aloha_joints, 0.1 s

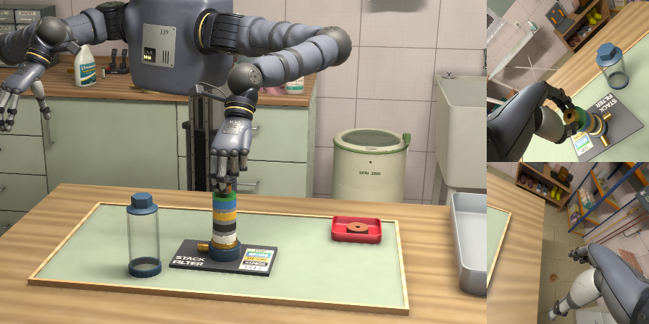R joints 81 15 -72 92 -134 94 -112, 593 8 242, 0 0 -100, 100 0 0, 96, tips 15 -12 123, 21 106 124, 4 106 125, -13 107 122, -28 104 102. L joints 109 85 -114 95 69 -53 39, 528 539 179, 0 0 -100, -94 -34 0, 22, tips 15 -28 124, 24 -65 125, 6 -65 125, -10 -42 57, -22 -41 51. Torso joints 749. Base. Camera 1605 1353 693, -77 -55 -33, -58 81 0
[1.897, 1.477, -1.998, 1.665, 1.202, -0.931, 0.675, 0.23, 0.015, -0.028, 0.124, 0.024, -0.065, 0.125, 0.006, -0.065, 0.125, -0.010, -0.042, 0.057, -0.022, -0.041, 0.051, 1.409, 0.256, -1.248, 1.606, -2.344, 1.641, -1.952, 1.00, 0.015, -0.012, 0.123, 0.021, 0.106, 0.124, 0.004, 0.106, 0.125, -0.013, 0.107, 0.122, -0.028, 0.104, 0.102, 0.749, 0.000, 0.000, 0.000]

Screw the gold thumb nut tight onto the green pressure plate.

[1.868, 1.489, -1.967, 1.563, 1.528, -0.831, 0.106, 0.08, 0.016, -0.043, 0.120, 0.023, -0.058, 0.123, 0.006, -0.057, 0.122, -0.010, -0.042, 0.057, -0.021, -0.041, 0.052, 1.408, 0.257, -1.248, 1.605, -2.344, 1.640, -1.953, 1.00, 0.015, -0.012, 0.123, 0.021, 0.106, 0.124, 0.004, 0.106, 0.125, -0.013, 0.107, 0.122, -0.028, 0.104, 0.102, 0.749, 0.000, 0.000, 0.000]
